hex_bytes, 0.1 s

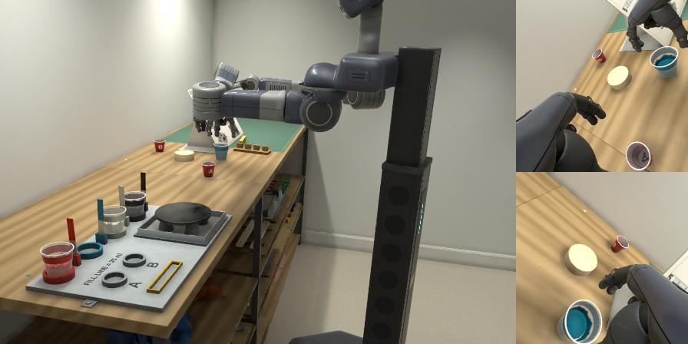R -133 428 1930, 0 100 0, -97 0 23, 84, tips 15 -3 124, 24 96 126, 7 96 125, -10 40 66, -21 39 60. L -162 366 1695, 0 100 0, 66 0 -75, 76, tips 15 -1 125, 23 -92 126, 6 -92 125, -10 -41 66, -22 -39 60. Base. Camera 538, 1 29 96, 100 -4 0

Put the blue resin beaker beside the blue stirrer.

8058008988008008002CF80083F8008007CB8008007BE800800800800800800800800800800800800800351800800800800800800800800800800800800800800800800800800
